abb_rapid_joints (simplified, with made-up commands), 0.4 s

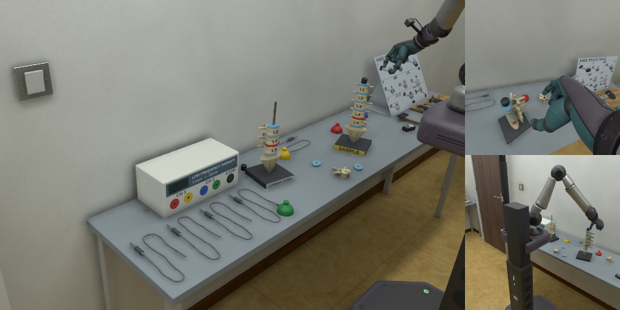R joints 45 28 -5 110 -102 -31 109, 472 -287 341, 25 35 -90, 81 -59 0, 40, tips 15 9 125, 15 84 125, 6 44 74, -10 40 66, -21 39 59. Torso joints 795. Base. Camera -308 1357 817, 62 -63 -46, -70 -72 4
MoveAbsJ [45.2,27.6,-5.0,110.0,-101.8,-30.7,109.3], v10, fine, tool0;
g_MoveTo 40.0;
Set_thumb [15.0,9.0,124.6];
Set_index [14.7,84.5,125.3];
Set_middle [6.3,43.6,74.2];
Set_ring [-9.8,40.2,65.8];
Set_little [-21.3,39.1,59.4];
Set_torso [794.5];
Set_base [0.0,0.0,0.0];

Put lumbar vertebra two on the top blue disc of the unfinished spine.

MoveAbsJ [47.3,45.9,-4.0,93.4,-98.6,-30.5,105.0], v300, fine, tool0;
g_MoveTo 40.2;
Set_thumb [15.0,9.1,124.7];
Set_index [14.7,84.7,125.3];
Set_middle [6.3,43.6,74.3];
Set_ring [-9.9,40.3,65.3];
Set_little [-21.1,39.1,59.5];
Set_base [0.0,-0.1,0.0];
